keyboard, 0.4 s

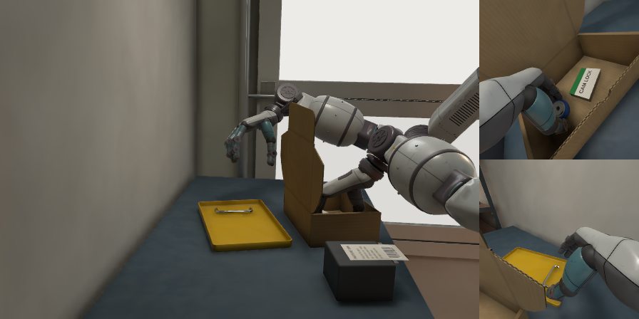R 46 298 1373, -1 85 -53, -95 -17 -25, 90, tips 21 3 153, 30 113 154, 6 113 154. L 258 430 1145, 1 100 1, 98 -1 -21, 53, tips 21 -20 153, 30 -93 155, 6 -93 155. Base. Camera 455, 0 22 98, 100 -2 0

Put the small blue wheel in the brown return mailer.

L> f5 z4 thumb 0 5 0 index 0 -4 0 middle 0 -4 0
